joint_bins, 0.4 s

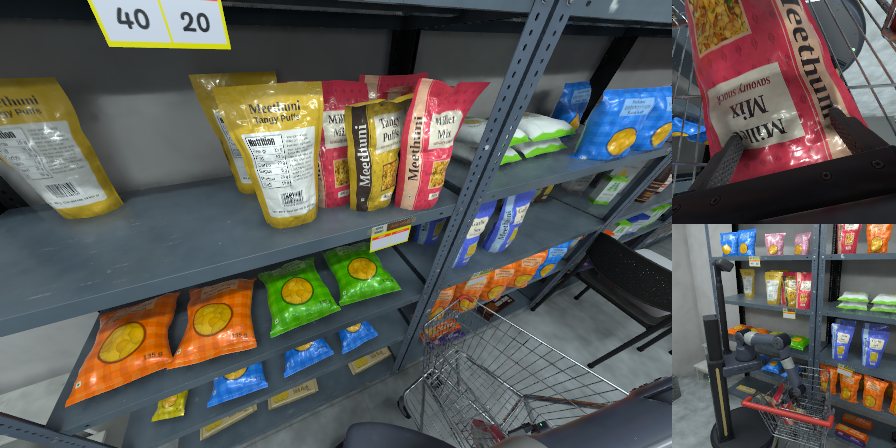R joints 62 87 63 0 78 -17, 221 -301 690, -34 66 -67, -76 -62 -22, 103. Torso joints 541. Base. Head 13 38. Camera 25 171 1581, 77 18 -61, 23 -97 0

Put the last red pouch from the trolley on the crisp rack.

128 128 129 128 127 128 231 128 128 128 128 128 128
